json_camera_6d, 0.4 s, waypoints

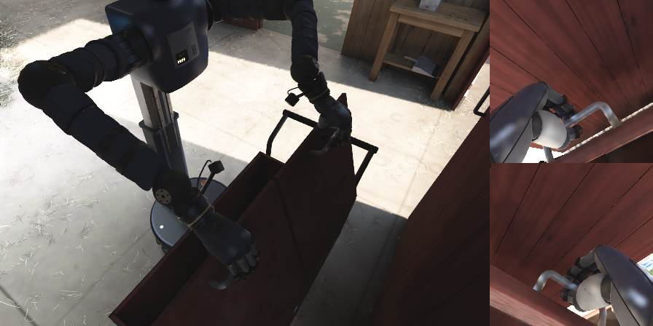R 3 207 657, 26 76 59, 78 19 -59, 5, tips 15 34 125, 21 56 126, 4 53 126, -12 55 122, -28 59 109. L 245 -57 895, 7 71 71, -82 -36 44, 6, tips 16 -35 124, 21 -56 126, 4 -56 125, -12 -57 122, -28 -58 109. Camera 1858, 0 -67 -74
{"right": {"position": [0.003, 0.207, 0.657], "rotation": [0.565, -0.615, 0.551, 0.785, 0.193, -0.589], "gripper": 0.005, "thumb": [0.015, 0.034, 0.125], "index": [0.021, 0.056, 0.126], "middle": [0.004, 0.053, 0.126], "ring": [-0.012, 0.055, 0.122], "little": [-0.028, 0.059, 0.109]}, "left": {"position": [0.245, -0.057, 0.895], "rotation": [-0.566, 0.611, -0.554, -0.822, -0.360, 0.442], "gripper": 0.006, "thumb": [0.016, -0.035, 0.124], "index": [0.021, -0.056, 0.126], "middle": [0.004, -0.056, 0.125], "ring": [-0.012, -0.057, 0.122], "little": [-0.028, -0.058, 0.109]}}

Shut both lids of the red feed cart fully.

{"right": {"position": [0.000, 0.205, 0.659], "rotation": [0.558, -0.615, 0.557, 0.791, 0.193, -0.580], "gripper": 0.001, "thumb": [0.017, 0.057, 0.116], "index": [0.020, 0.044, 0.121], "middle": [0.004, 0.047, 0.122], "ring": [-0.013, 0.048, 0.122], "little": [-0.027, 0.050, 0.109]}, "left": {"position": [0.243, -0.058, 0.897], "rotation": [-0.565, 0.612, -0.553, -0.822, -0.366, 0.435], "gripper": 0.000, "thumb": [0.016, -0.049, 0.120], "index": [0.020, -0.046, 0.123], "middle": [0.004, -0.051, 0.123], "ring": [-0.013, -0.049, 0.122], "little": [-0.027, -0.053, 0.109]}}
